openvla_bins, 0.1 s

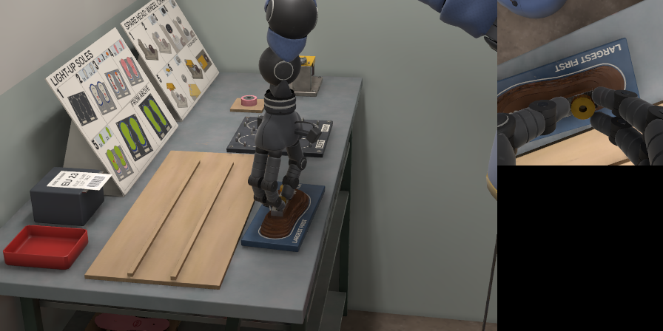R 62 57 1615, 2 91 41, -61 33 -72, 23, tips 0 -23 176, 15 22 178, -15 23 178. Camera 789, -3 -91 -41

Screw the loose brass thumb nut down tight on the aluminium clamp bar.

128 128 128 127 95 113 41 128 127 128 128 128 128 128 128 128
